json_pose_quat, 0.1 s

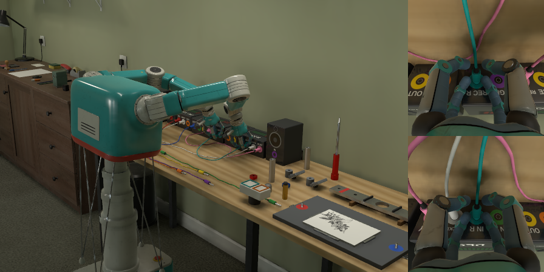R 550 -242 799, 35 2 -94, 62 75 24, 28, tips 0 -20 123, 21 0 123, 0 21 123, -21 0 123. L 551 -39 798, 35 1 -94, -67 70 -24, 29, tips 0 21 123, 21 0 123, 0 -21 123, -21 0 123. Base. Camera -1074 -1942 1611, 60 74 -31, 78 -63 0
{"right": {"position": [0.550, -0.242, 0.799], "rotation": [0.161, 0.349, 0.921, 0.072], "gripper": 0.028, "thumb": [0.000, -0.020, 0.123], "index": [0.021, 0.000, 0.123], "middle": [0.000, 0.021, 0.123], "ring": [-0.021, 0.000, 0.123]}, "left": {"position": [0.551, -0.039, 0.798], "rotation": [0.166, -0.382, 0.907, -0.062], "gripper": 0.029, "thumb": [0.000, 0.021, 0.123], "index": [0.021, 0.000, 0.123], "middle": [0.000, -0.021, 0.123], "ring": [-0.021, 0.000, 0.123]}, "base": [0.000, 0.000, 0.000]}

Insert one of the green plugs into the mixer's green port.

{"right": {"position": [0.545, -0.241, 0.804], "thumb": [0.000, -0.021, 0.123]}, "left": {"position": [0.546, -0.038, 0.805], "middle": [0.000, -0.022, 0.123]}}
